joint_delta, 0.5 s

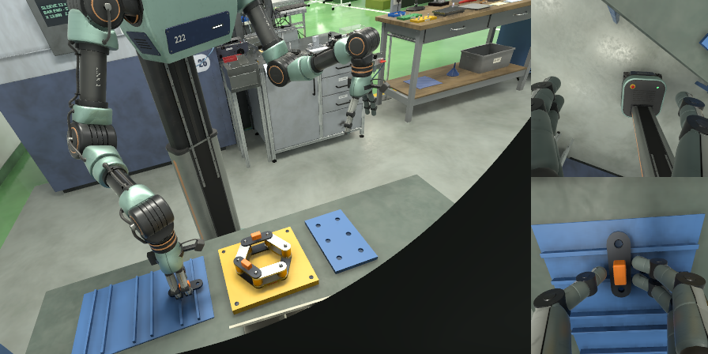R joints -3 28 82 28 -80 27, 392 -422 35, 0 0 -100, 86 -52 0, 29, tips 0 -24 146, 12 22 146, -12 23 147. L joints 18 4 97 4 -115 91, 497 260 210, 0 0 -100, 0 -100 0, 126, tips 0 75 145, 12 -74 147, -12 -74 147. Torso joints 945. Base. Camera 937 -578 680, -61 55 -58, 73 67 -14

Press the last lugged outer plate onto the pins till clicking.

R500500500500500500484t500509500i500492501m500490500 B500500500
